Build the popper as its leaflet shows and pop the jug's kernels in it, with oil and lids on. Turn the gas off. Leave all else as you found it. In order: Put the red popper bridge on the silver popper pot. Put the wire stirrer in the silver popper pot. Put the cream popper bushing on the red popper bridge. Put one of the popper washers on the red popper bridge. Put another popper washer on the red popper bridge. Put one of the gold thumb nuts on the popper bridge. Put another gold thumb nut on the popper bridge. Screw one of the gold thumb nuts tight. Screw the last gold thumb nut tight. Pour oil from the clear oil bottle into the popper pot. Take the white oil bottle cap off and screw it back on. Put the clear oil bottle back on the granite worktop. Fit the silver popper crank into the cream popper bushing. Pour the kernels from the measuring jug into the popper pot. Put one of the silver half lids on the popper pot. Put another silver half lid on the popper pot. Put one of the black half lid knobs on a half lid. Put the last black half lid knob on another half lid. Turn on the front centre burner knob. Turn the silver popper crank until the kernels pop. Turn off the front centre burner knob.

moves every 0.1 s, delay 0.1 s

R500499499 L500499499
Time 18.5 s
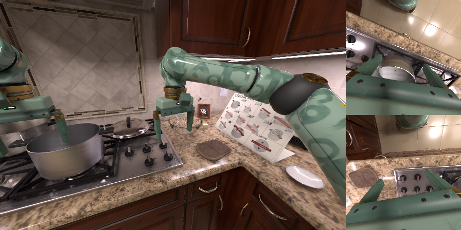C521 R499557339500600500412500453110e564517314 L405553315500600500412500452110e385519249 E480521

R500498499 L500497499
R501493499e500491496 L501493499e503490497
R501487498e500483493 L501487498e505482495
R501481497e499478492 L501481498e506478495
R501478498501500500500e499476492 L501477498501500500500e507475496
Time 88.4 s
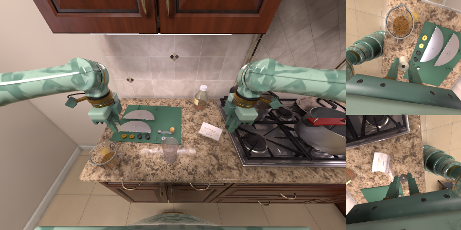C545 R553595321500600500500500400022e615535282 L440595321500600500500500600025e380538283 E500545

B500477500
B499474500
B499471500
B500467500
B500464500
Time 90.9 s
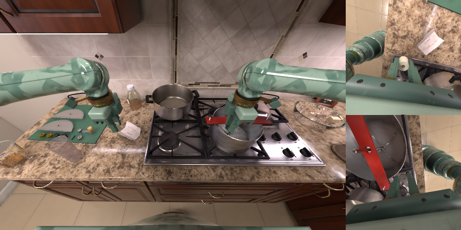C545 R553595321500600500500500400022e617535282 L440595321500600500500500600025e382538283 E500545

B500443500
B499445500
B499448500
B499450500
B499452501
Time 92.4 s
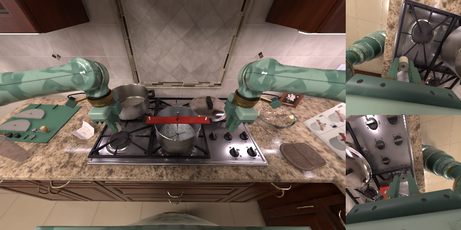C545 R553595321500600500500500400022e614535282 L440595321499600500500500600025e380538283 E500545

B499488500
B500491500
hold
hold
hold
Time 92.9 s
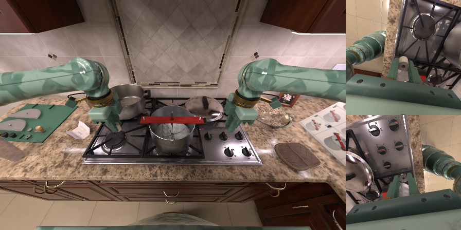C545 R553595321499600500500500400022e613535282 L440595321499600500500500600025e379538283 E500545

hold
hold
hold
hold
hold
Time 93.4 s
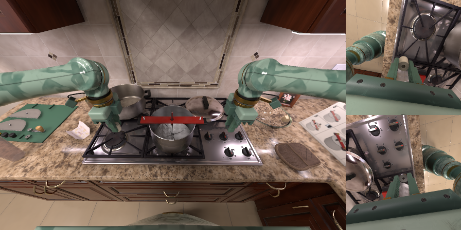C545 R553595321500600500500500400022e613535282 L440595321500600500500500600025e379538283 E500545

L522496507
L545493515
L555492520
L555492520
L554491519501501499500
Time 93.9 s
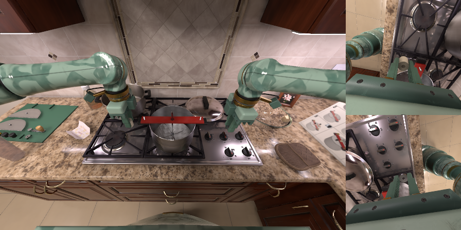C545 R553595321500600500500500400022e613535282 L458593327499600499500501600025e396535297 E500545

L553491518
L555492518
L555492519
L555492519
L552492518
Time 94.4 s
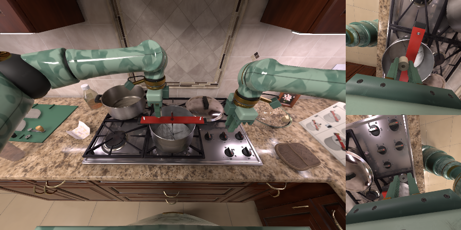C545 R553595321500600500500500400022e613535282 L487589338499600499501501600025e426532306 E500545

L537494513
L522496507
L509498503
L502499501
hold
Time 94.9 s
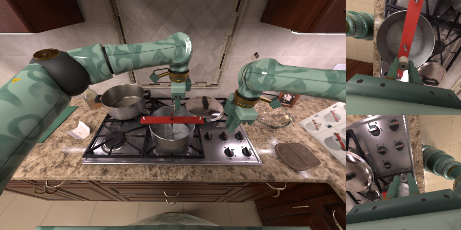C545 R553595321500600500500500400022e614535282 L501587343500600500501500600025e438532307 E500545

hold
L494500501
L487502502
L486506501
L489509501
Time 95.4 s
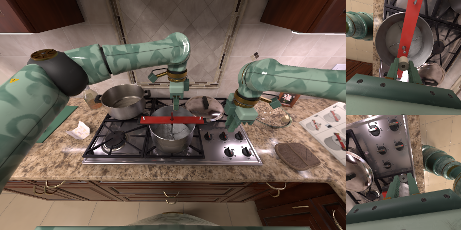C545 R553595321500600500500500400022e613535282 L498587344500600500501500600025e434533307 E500545

L495508501
L499506500
L500505499
L500508499
hold
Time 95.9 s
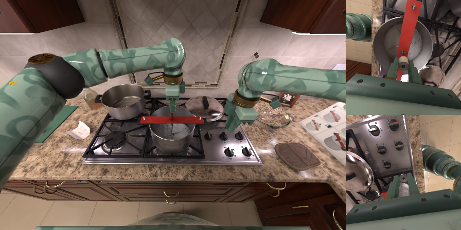C545 R553595321500600501500501400022e614536283 L496590344500600500501500600025e433535308 E500545

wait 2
L500505499
L500503499
L500502500
hold
L499502500
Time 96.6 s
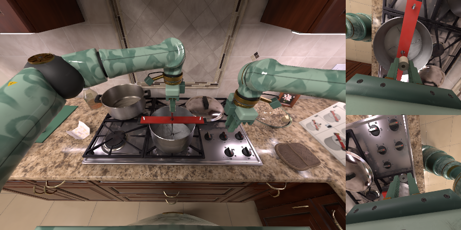C545 R553595321500600500500500400022e614535282 L496590344500600500501500600025e433535307 E500545

hold
L499502499
hold
L499502498
L500502498
L501502498
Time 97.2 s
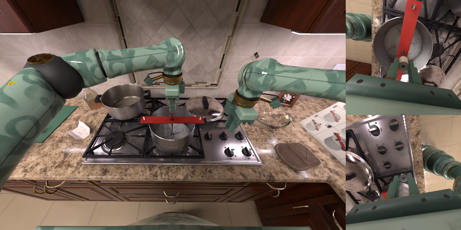C545 R553595321500600500500500400022e613535282 L495590344500600500501500600025e433535307 E500545

L502502499
L502502500
L501502501
L500502502
L499502502
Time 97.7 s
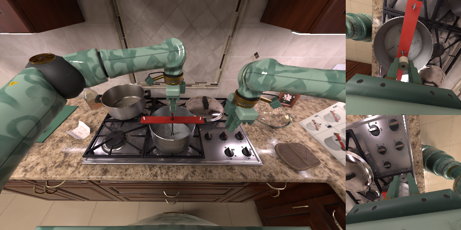C545 R553595321500600500500500400022e614535282 L496590344500600500501500600025e434535308 E500545

L498503501
L497503500
L497503499
L498503497
L499503497
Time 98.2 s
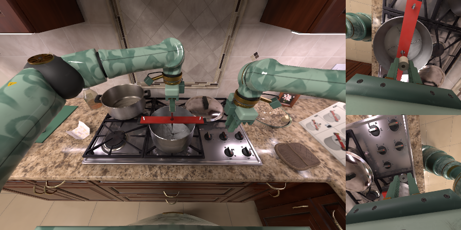C545 R553595321500600500500500400022e613535282 L495590344500600500501500600025e432535307 E500545

L501503497
L503500499
L503499500
L502499502
L500499503
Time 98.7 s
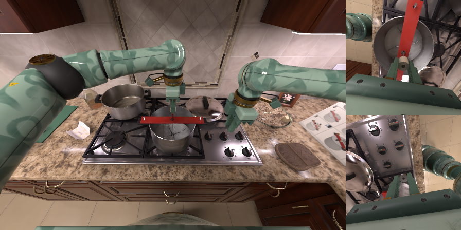C545 R553595321500600500500500400022e614535282 L496591343500600500501500600025e434535307 E500545

L499500502
L498500501
L498500499
L499500498
L500500498
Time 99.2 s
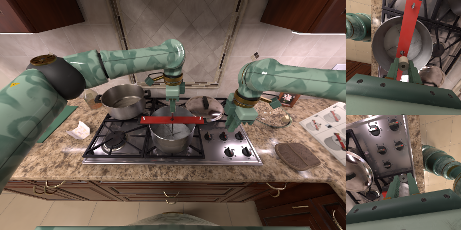C545 R553595321500600500500500400022e614535282 L496591344500600500501500600025e433535307 E500545

L500501499
L500501499
hold
hold
L500510499
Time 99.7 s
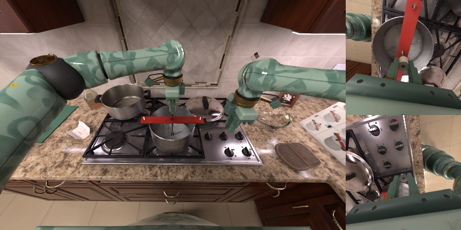C545 R553595321500600500500500400022e614535282 L496591344500600500501500600025e433535307 E500545

L501520499
L501524500
L500523500
L500516500
L500509500
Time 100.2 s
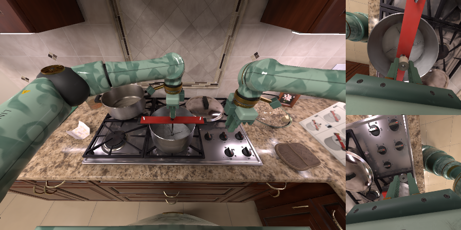C545 R553595321500600500500500400022e614535282 L496602344500600499501501600025e433542308 E500545

L500505499
L500507499
hold
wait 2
L500505499
L500503500
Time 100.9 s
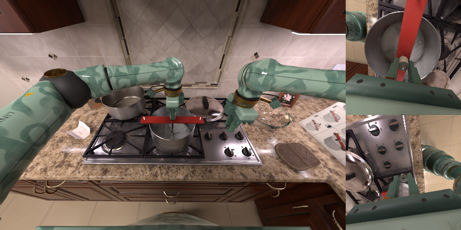C545 R553595321500600500500500400022e614536283 L496602344500600501501499600025e433542308 E500545

L500502500
L500502500500501500500
hold
L499502500
L499502499
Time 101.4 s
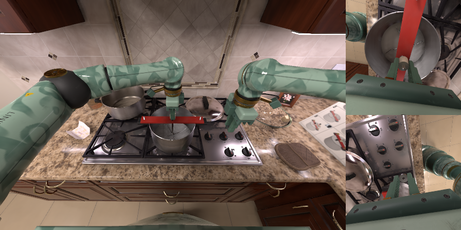C545 R553595321500600500500500400022e614535282 L496602344500600500502500600025e433542308 E500545

hold
L500502498
hold
L501502498
L502502499
L502502500
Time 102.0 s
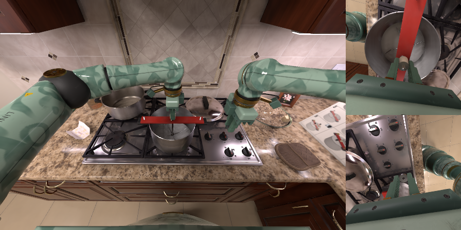C545 R553595321500600500500500400022e614535282 L496602344500600500502500600025e433542308 E500545

hold
L501503501
L500503501
L499503501
L498503500
hold
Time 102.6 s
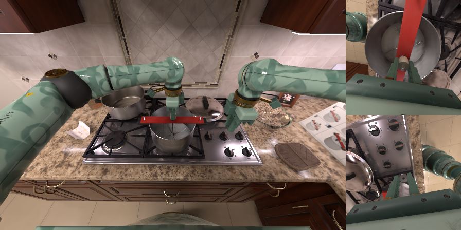C545 R553595321500600501500501400022e614535283 L496602344500600500502500600025e433543308 E500545

L498503499
L499503498
L500503498
L501503498
L502503499
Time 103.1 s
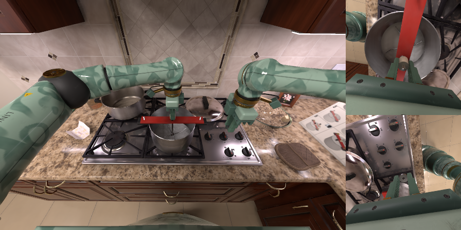C545 R553595321500600500500500400022e614535282 L496602344500600501502499600025e433542308 E500545

L502503500
L502503501
L501503501
L499503502
L499503501
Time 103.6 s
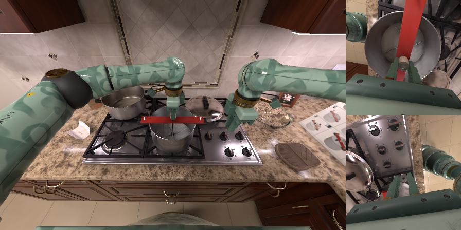C545 R553595321500600501500501400022e614535283 L496602344500600500502500600025e434543308 E500545

L499503499
L500504499
L500505499
hold
hold
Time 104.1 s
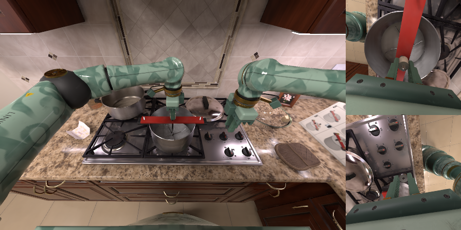C545 R553595321500600501500501400022e614535283 L496602344500600501502499600025e433543308 E500545

hold
L500503499
L500502499
hold
L500502500
L499502500
hold
L498502499
L499502498
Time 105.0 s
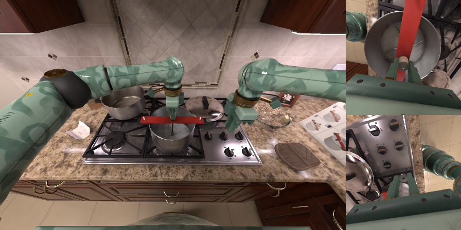C545 R553595321500600500500500400022e613535282 L496602344500600500502500600025e433543308 E500545

hold
L500502498
L501502498
hold
L502502500
hold
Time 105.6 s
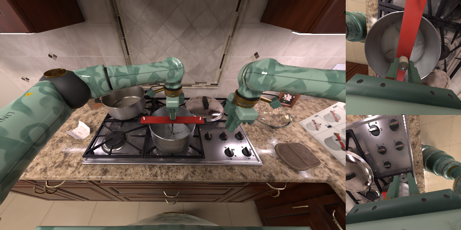C545 R553595321500600500500500400022e614535282 L496602344500600500502500600025e433542308 E500545

L500502501
L499502501
L498502501
L498502500
L498502499
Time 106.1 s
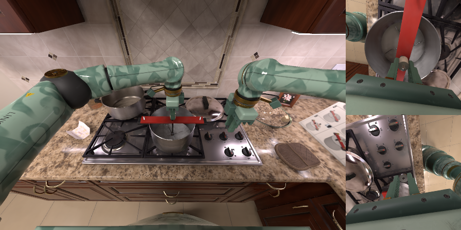C545 R553595321500600500500500400022e613535282 L496602344500600500502500600025e433543308 E500545

L498502498
L499502497
L501502497
L502502498
L503502499
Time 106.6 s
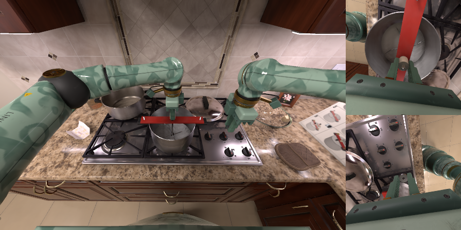C545 R553595321500600500500500400022e614535282 L496602343500600501502499600025e433542308 E500545

L503502501
L502502502
L500503503
L498503502
L497503501
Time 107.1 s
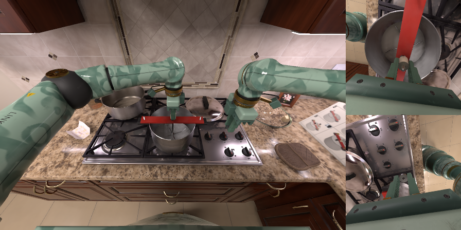C545 R553595321500600501500501400022e614535283 L496602344500600500502500600025e434543308 E500545

L496503500
L496503498
L497503497
L499503497
L501503497
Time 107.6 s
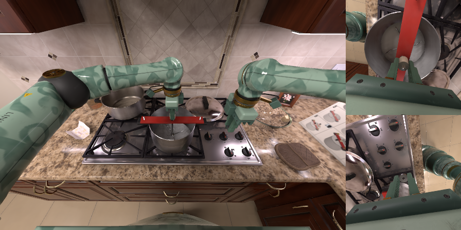C545 R553595321500600500500500400022e614535282 L495602344501600501502499600025e432543308 E500545

L503503498
L504503499
L504503501
L502503502
L500503503
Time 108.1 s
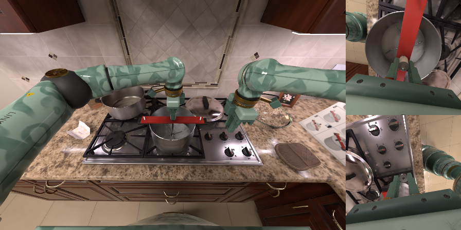C545 R553595321500600501500501400022e614535283 L497602344500600500502500600025e434543308 E500545

L498503503
L498503501
L498503499
L499504498
L499505498
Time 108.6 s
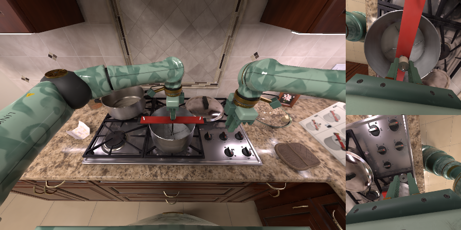C545 R553595321500600500500500400022e613535282 L496602344501600501502499600025e433543308 E500545

hold
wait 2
L499503498
L499502498
L499502499
L499502500
